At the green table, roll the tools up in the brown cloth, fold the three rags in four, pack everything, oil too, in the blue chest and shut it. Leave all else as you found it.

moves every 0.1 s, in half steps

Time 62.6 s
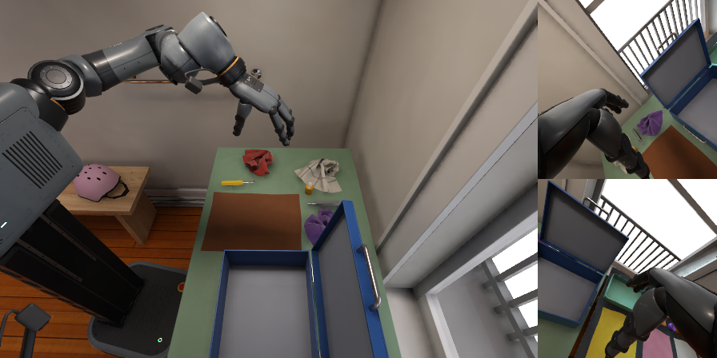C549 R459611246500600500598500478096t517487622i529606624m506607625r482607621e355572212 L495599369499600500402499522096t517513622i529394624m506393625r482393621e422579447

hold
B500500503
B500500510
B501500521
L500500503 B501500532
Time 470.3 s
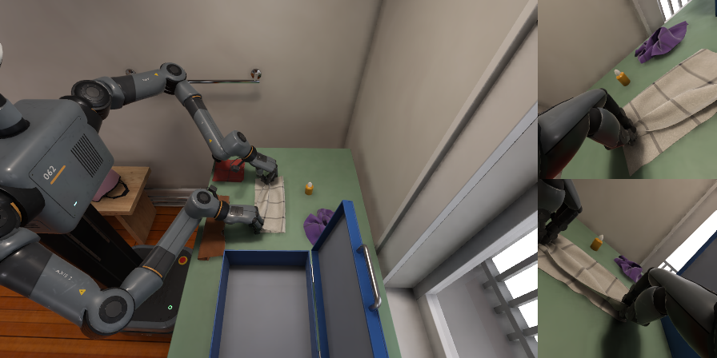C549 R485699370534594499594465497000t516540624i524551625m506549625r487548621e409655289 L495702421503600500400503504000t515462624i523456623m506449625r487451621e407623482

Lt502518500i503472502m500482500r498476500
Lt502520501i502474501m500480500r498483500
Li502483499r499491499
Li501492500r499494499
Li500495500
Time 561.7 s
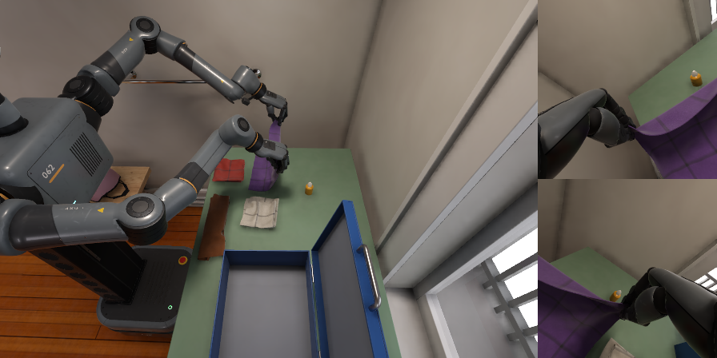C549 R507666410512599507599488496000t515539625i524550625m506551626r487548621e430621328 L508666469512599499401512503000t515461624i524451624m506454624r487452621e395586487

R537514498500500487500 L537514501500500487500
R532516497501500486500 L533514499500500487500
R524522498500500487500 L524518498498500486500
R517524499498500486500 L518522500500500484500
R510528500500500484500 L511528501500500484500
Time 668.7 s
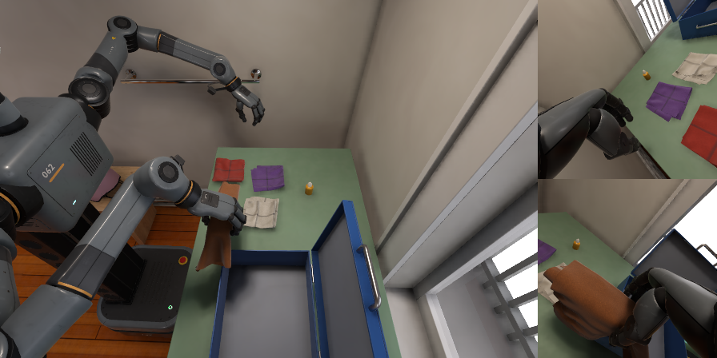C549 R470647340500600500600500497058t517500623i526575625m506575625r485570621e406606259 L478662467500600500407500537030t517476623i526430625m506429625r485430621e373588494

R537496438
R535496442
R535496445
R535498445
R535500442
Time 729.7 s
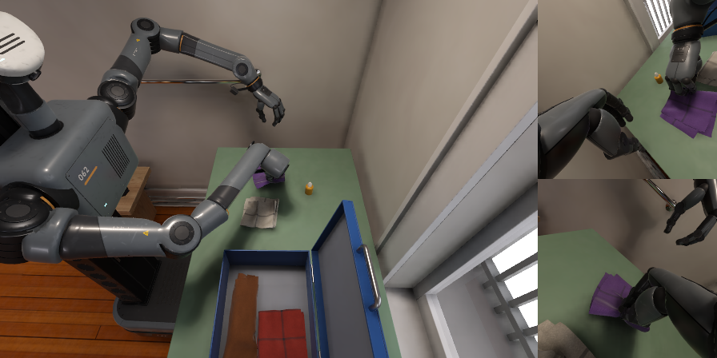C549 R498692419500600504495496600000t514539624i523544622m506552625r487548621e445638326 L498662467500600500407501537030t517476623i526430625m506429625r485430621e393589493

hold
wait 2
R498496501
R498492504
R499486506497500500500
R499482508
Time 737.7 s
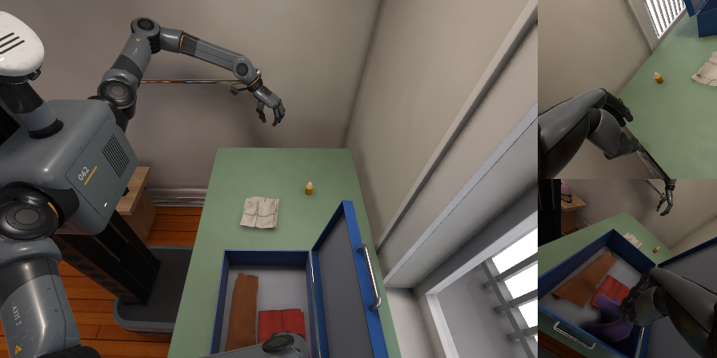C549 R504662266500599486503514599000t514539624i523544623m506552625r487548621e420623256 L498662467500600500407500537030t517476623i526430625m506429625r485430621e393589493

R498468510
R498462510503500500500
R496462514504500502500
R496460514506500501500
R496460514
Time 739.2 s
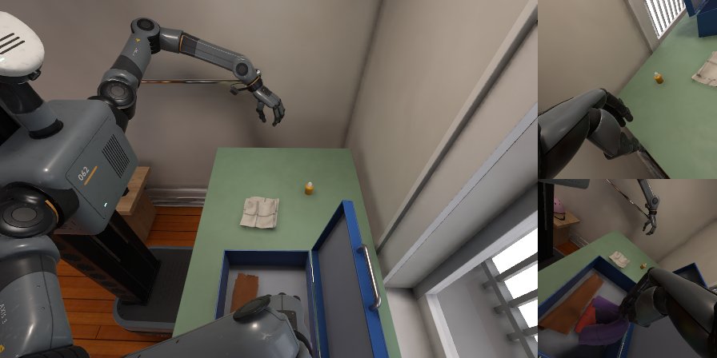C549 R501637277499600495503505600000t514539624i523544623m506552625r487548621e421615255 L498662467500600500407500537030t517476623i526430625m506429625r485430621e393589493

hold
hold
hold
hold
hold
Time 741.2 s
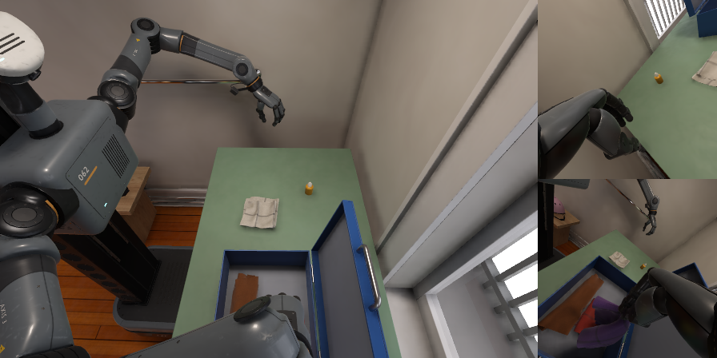C549 R501637277499600495503505600000t514539624i523544623m506552625r487548621e421615255 L498662467500600500407500537030t517476623i526430625m506429625r485430621e393589493

hold
hold
hold
hold
hold
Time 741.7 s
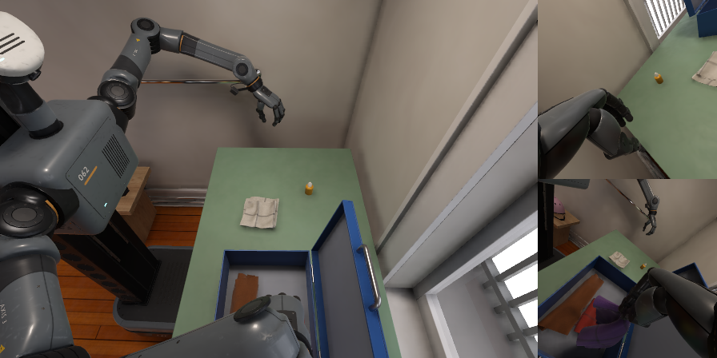C549 R501637277499600495503505600000t514539624i523544623m506552625r487548621e421615255 L498662467500600500407500537030t517476623i526430625m506429625r485430621e393589493

hold
hold
hold
hold
hold
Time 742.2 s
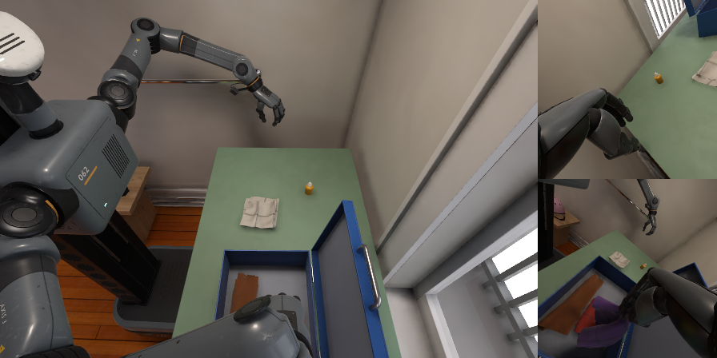C549 R501637277499600495503505600000t514539624i523544623m506552625r487548621e421615255 L498662467500600500407500537030t517476623i526430625m506429625r485430621e393589493

hold
hold
hold
hold
hold
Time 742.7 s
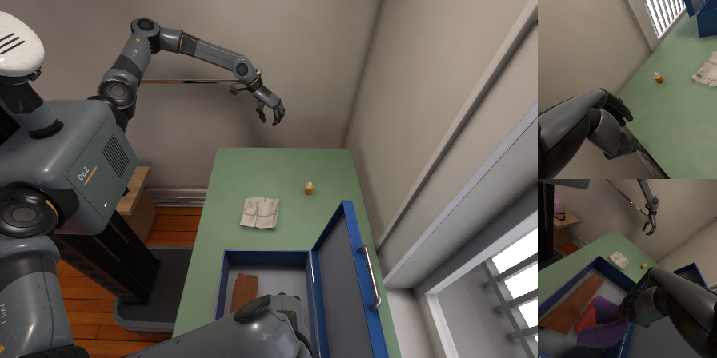C549 R501637277499600495503505600000t514539624i523544623m506552625r487548621e421615255 L498662467500600500407500537030t517476623i526430625m506429625r485430621e393589493

hold
R498494501 Lt500501500i500498500m500499500r500499500
R498490501 L499500498498500501500t500503500i500497500m500497500r500497500
R497484503502500499500 L499498498
R497478505 L499498496496498501500
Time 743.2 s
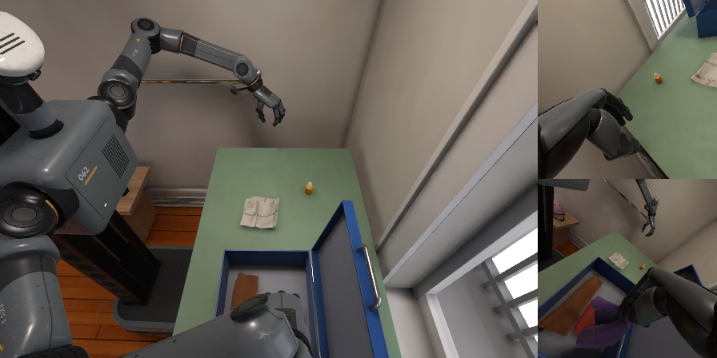C549 R500634277500600495503505600000t514539624i523544623m506552625r487548621e421615255 L497662466500600499407500537035t517479623i526428625m506427625r485427621e393589493

R496470508503500500500 L499496496494498502500
R495464509503500500500 L499496496494498502500
R493458514504500499500 L499496493491498502500
R493452519504500499500 L498496491490496503500
R492452522504500499500 L496494493490496503500
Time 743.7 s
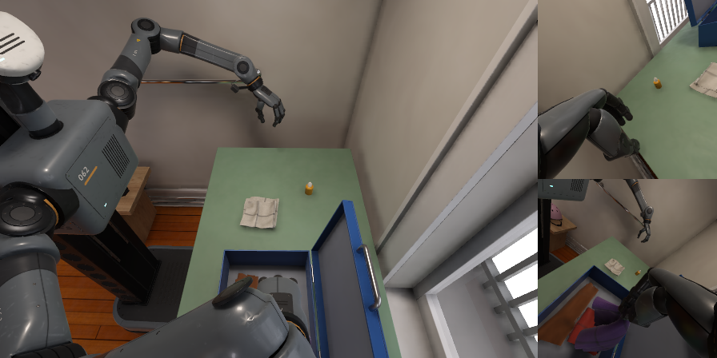C549 R499624281500600498503502600000t514539624i523544623m506552625r487548621e422612255 L497661464497600491406501534036t517479623i526427625m506427625r485427621e393589493

R493454526 L498492491488496505500
R494462531503500500500e504484502 L497494490488496505500
R494474534 L497494490488496505500
R494482536 L497494490488496505500
R495486541 L498494491488496505500
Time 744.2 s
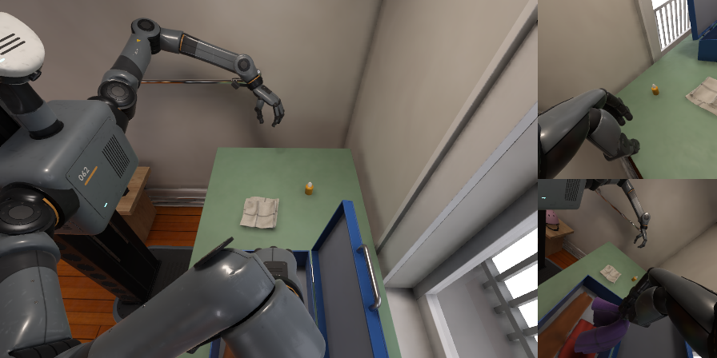C549 R497616290500600500503500600000t514539624i523544623m506552625r487548621e423609256 L496659461494598480405500531036t517479623i526427625m506427625r485427621e393590493

R494488546 L498494491487498503500
R495490551 L497494490487498503500
R496490555 L497494490490496503500
R496490558 L497494490490496503500
R496492561 L498494491487496503500
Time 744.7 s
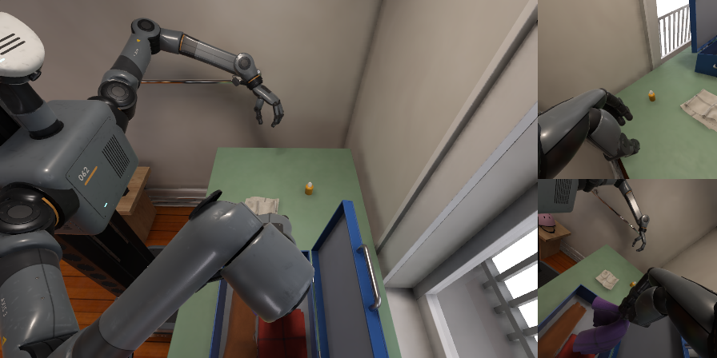C549 R496613304500600500504500600000t514539624i523544623m506552625r487548621e426609258 L495657458491595469404500528036t517479623i526427625m506427625r485427621e393590493

R496494563 L498494491487496503500
R497494565 L498494491487496503500
R497494565e516496513 L497494490487496503500
R497496565 L497494490488496505500
R498496564 L497494490488496505500
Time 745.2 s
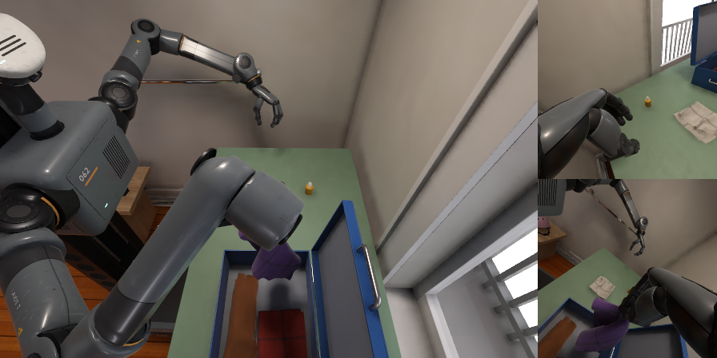C549 R495612322500600500504500600000t514539624i523544623m506552625r487548621e430609262 L495655455489590458403500524036t517479623i526427625m506427625r485427621e392590493

R500498562 L497494490488496502500
R501498561 L497494490488496502500
R500500560 L497494490487496503500
R500498560 L497494490487496503500
R502500558 L497496490487496503500
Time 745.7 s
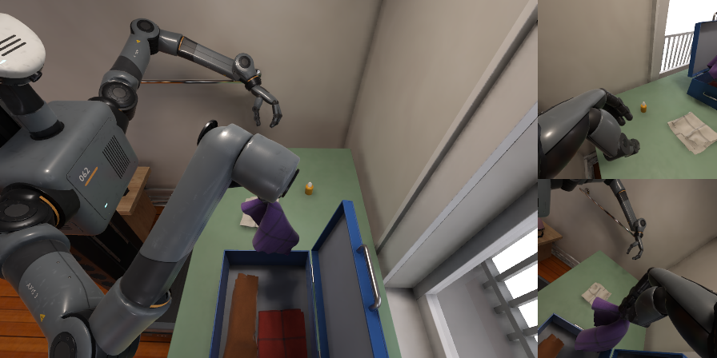C549 R496612338500600500503500600000t514539624i523544623m506552625r487548621e436609268 L494654452489585448402500520036t517479623i526427625m506427625r485427621e392590493

R502502558 L497494490487496503500
R502502556 L497496490488496502500
R500502557 L497496490488496502500
R502502558 L497494490487496503500
R502502558e517492527 L495494491487496503500
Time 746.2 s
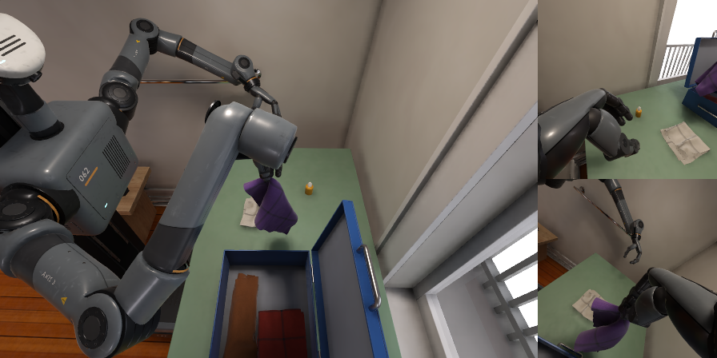C549 R496613354500600500503500600000t514539624i523544623m506552625r487548621e442609276 L493652449489578438401500517036t517479623i526427625m506427625r485427621e391590493

R502502558 L495494491488496502500
R500502557 L497494490487496500500
R501506551 L497496490488498502500
R501506546 L498496491490498500500
R500504541 L498496491491498502500
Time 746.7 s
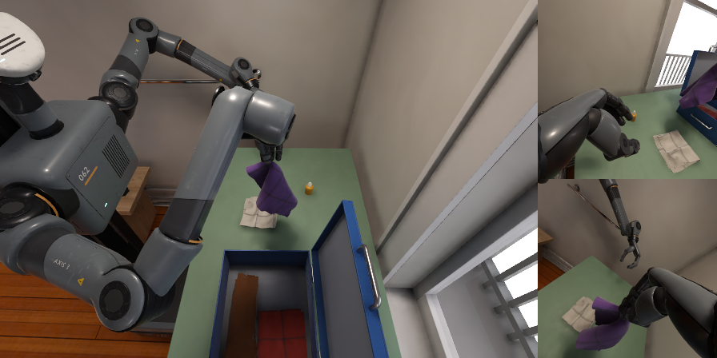C549 R497614368500600500503500600000t514539624i523544623m506552625r487548621e446608284 L492650446490571430401500514036t517479623i526427625m506427625r485427621e390589493

R500502534 L498496494491496502500
R499502527 L496498495
R499502521 L497498497496498501500
R502502514 L499498496
R502502509 L499500496497500500500
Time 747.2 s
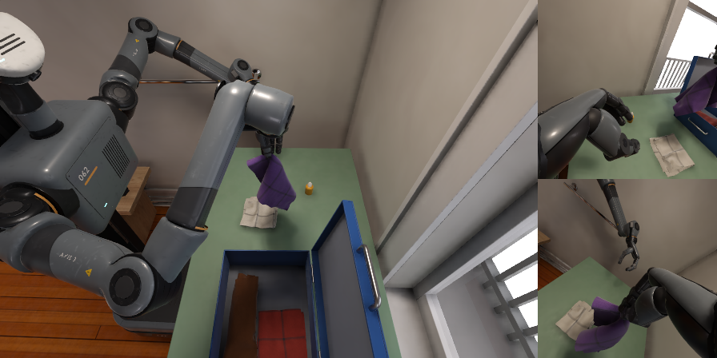C549 R497614374501600500504500600000t514539624i523544623m506552625r487548621e448607289 L492650445491567427401500512036t517479623i526427625m506427625r485427621e390589493

hold
hold
L500498500
hold
hold
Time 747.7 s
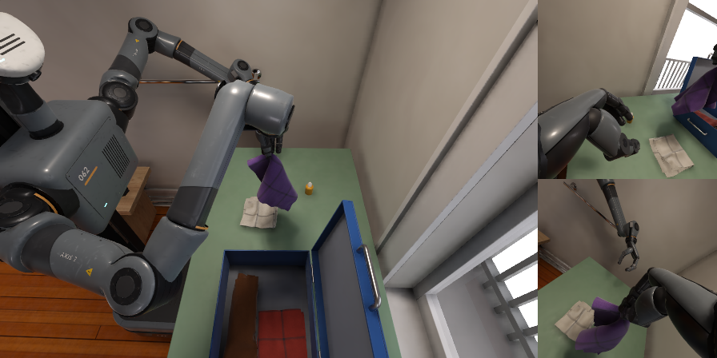C549 R497614374501600500504500600000t514539624i523544623m506552625r487548621e448607289 L492650445491567426401500512036t517479623i526427625m506427625r485427621e390589493

hold
hold
hold
hold
hold
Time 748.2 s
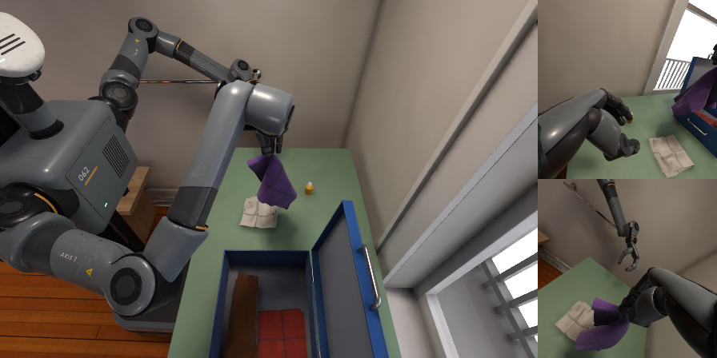C549 R497615374501600500504500600000t514539624i523544623m506552625r487548621e448607289 L492650445491567426401500512036t517479623i526427625m506427625r485427621e390589493

hold
hold
hold
hold
hold
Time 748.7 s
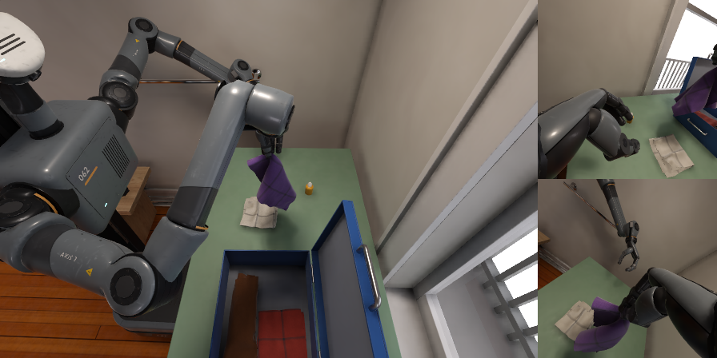C549 R497615374501600500504500600000t514539624i523544623m506552625r487548621e448607289 L492650445491567426401500512036t517479623i526427625m506427625r485427621e390589493

hold
hold
hold
hold
hold
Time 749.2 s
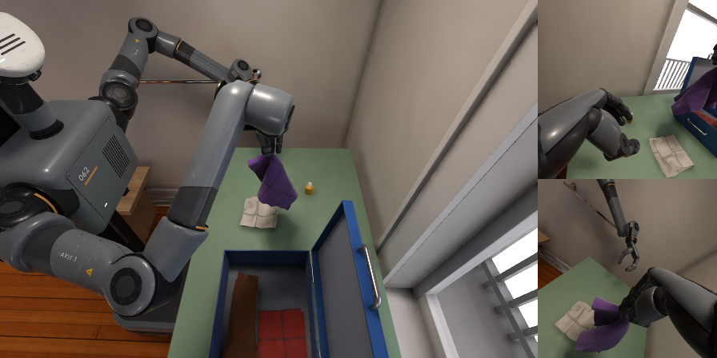C549 R497614374501600500504500600000t514539624i523544623m506552625r487548621e448607289 L492650445491567426401500512036t517479623i526427625m506427625r485427621e390589493

hold
hold
hold
hold
hold
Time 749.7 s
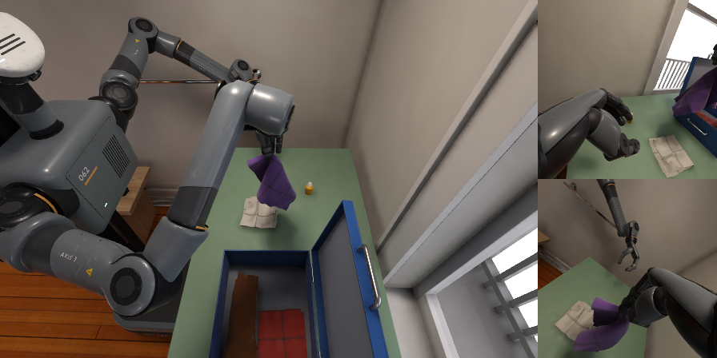C549 R497615374501600500504500600000t514539624i523544623m506552625r487548621e448607289 L492650445491567426401500512036t517479623i526427625m506427625r485427621e390589493

hold
hold
hold
hold
R499500506 L500500503
R500502510499500498500 L499500506503500500500
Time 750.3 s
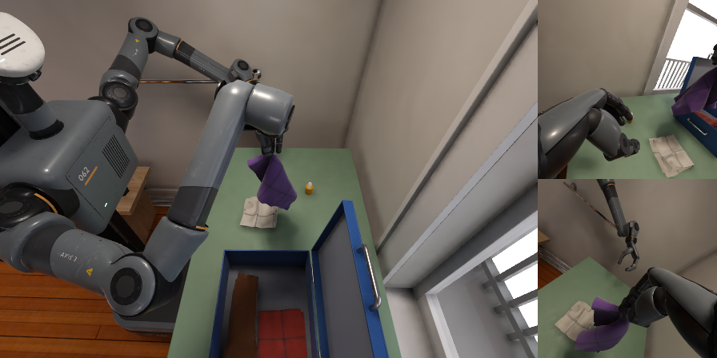C549 R497615374501600500504500600000t514539624i523544623m506552625r487548621e448607290 L492650445491567426401500512036t517479623i526427625m506427625r485427621e390589493

R502504514499500496500 L499500508504502499500
R502504522499500496500 L499498508506502498500
R503508529501500494500 L499498511507502499500
R505510537501500492500 L500498518510502500500
R505514543500500490500 L499498521512504498500
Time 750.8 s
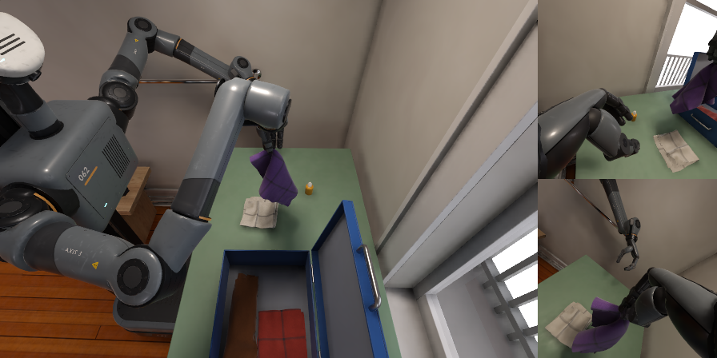C549 R498616381505600500503500600000t514539624i523544623m506552625r487548621e450608293 L492650448490571431401500514036t517479623i526427625m506427625r485427621e389589493

R506514547498500488500 L499498524512504498500
R505514550498500488500 L499498524513504497500
R507514549501500489500 L499498524514504498500
R506516547501500489500e506496523 L498498523514502498500
R506518547500500490500 L498498523513502497500
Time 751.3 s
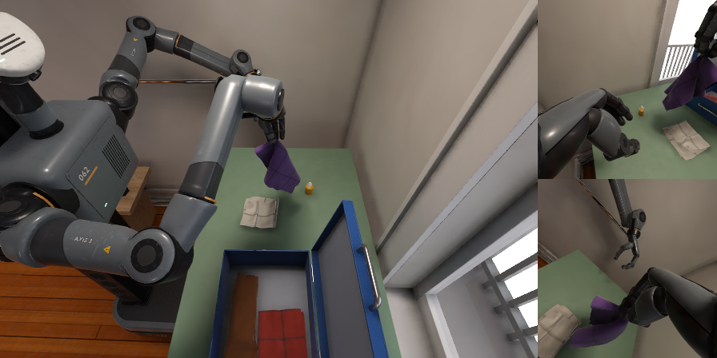C549 R500620394515599499503500600000t514539624i523544623m506552626r487548621e452607301 L492650455490579440401500517036t517479623i526427625m506427625r485427621e388588493

R506518547500500490500 L498496523512504498500
R505518550500500490500 L499498524512504498500
R505518550500500490500 L499498524513504497500
R508518550502500490500 L499498524513504497500
R507518549501500492500 L499498524513504497500
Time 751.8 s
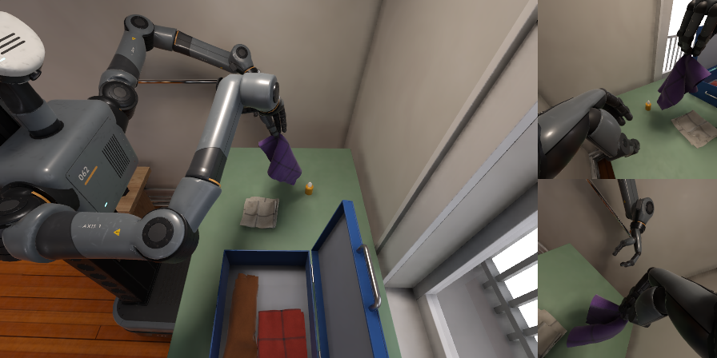C549 R502625408523597499503501600000t514540624i523544623m506552626r487548621e453607310 L491650462490586450402500520036t517479623i526427625m506427625r485427621e388587493

R508518550500500490500 L498498523513504497500
R507520552500500490500 L498500523513504497500
R505520550501500492500 L499500524513504497500
R505520550501500492500 L499498524513502497500
R506522547501500492500 L498498523513502497500
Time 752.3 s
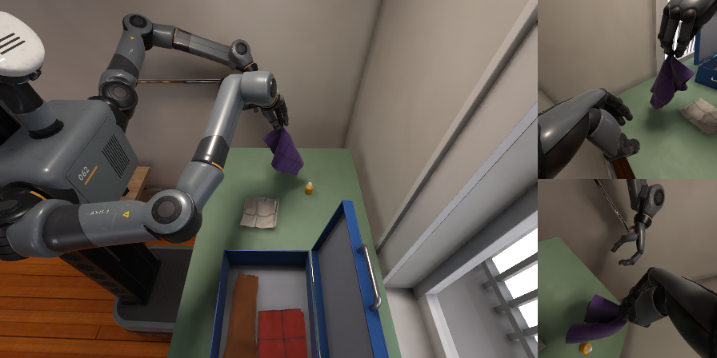C549 R505630421531595498503501600000t514540624i523544623m506552626r487548621e453608321 L491650469491592461403500524036t517479623i526427625m506427625r485427621e387586493

R505524543501500492500 L498498523513504497500
R503526541501500492500 L498498523513504497500
R502528537501500492500 L498498523513504497500
R500530534501500492500 L498498523513504497500
R499534527501500492500 L498498520512504498500
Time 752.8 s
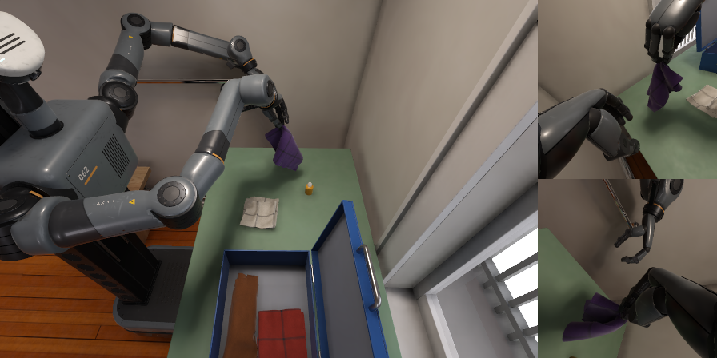C549 R506638432537593498503500600000t514540624i523544623m506552626r487548621e451610330 L491649476493596473404500527036t517479623i526427625m506427625r485427621e386585492

R499534521499500493500 L498498517510502497500
R500530516501500494500 L499500514507502496500
R499524511 L499500511506502498500
R498518507500500497500 L501500507
R500512503 L501498504503500500500
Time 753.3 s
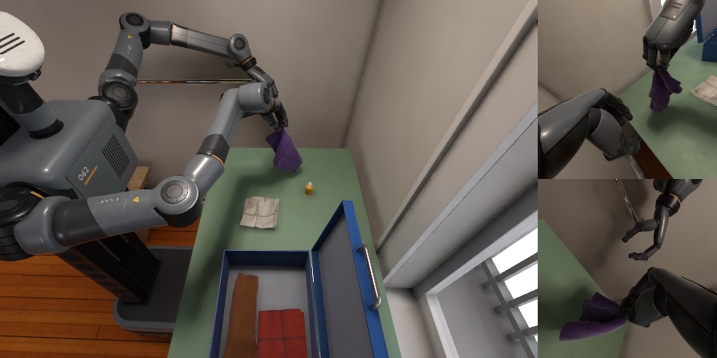C549 R506645436541591498503500600000t514540624i523544623m506552626r487548621e450613333 L491649479494598479404501529036t517479623i526427625m506427625r485427621e385585492

R500506503500500497500
R500500500
hold
hold
R500500500
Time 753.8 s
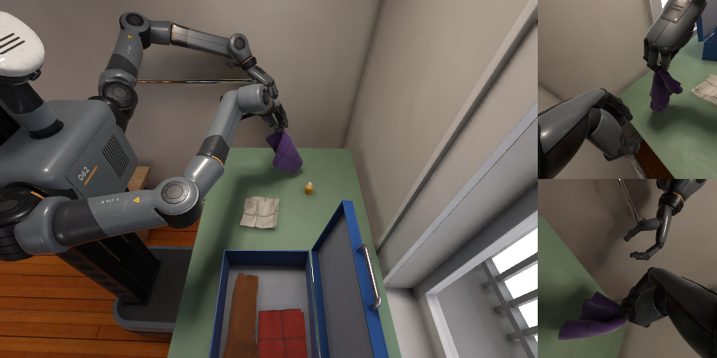C549 R506646436542591498503500600000t514540624i523544623m506552626r487548621e450614333 L491649480494598480404500529036t517479623i526427625m506427625r485427621e386585492

hold
R498502501e502490499
R496504501e502496499
R493506498e502502496
R489512499
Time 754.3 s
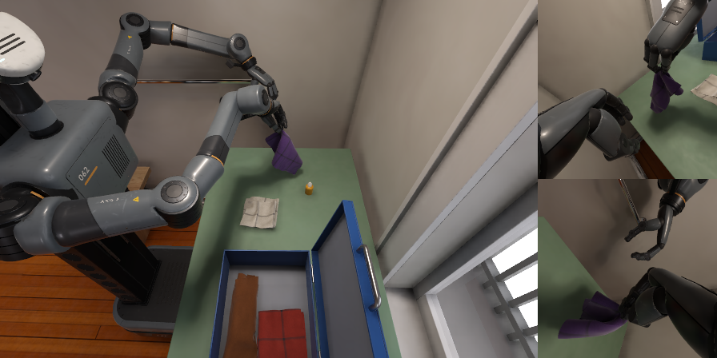C549 R505647437542591498503500600000t514540624i523544623m506552626r487548621e450613333 L491649480494598480404500529036t517479623i526427625m506427625r485427621e386585492

R486518502 L500500500
R480524504
R477526504
R474528503
R474528503
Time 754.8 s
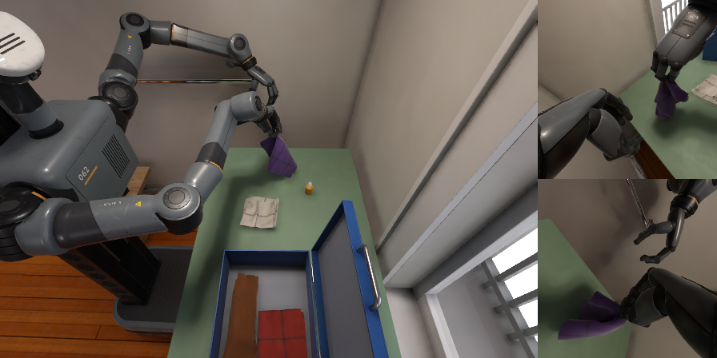C549 R500653437542591498503500600000t514540624i523544623m506552626r487548621e450617331 L491649480494598480404500529036t517479623i526427625m506427625r485427621e386585492

R473528502
R471528503
R470528501
R470526501
R470524501501500502500
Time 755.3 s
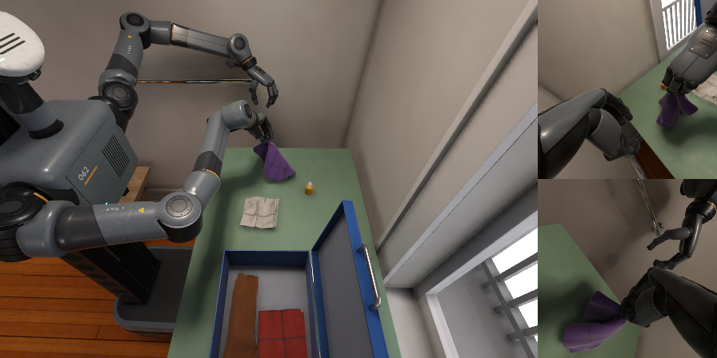C549 R492661438542591498503500600000t514540624i523544623m506552626r487548621e450622329 L491649480494598480404500529036t517479623i526427625m506427625r485427621e386585492

R470526501
R469526500
R469526500498500501500
R468522503
R467522504500500503500
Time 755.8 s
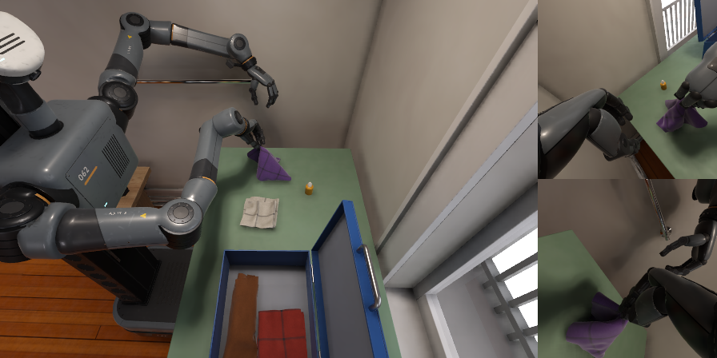C549 R484667439541591498503500600000t514540624i523544623m506552626r487548621e449627328 L491649480494598480404500529036t517479623i526427625m506427625r485427621e386585492

R466524503
R467524501500500503500
R467522501500500503500
R467522501501500504500
R466522503501500504500
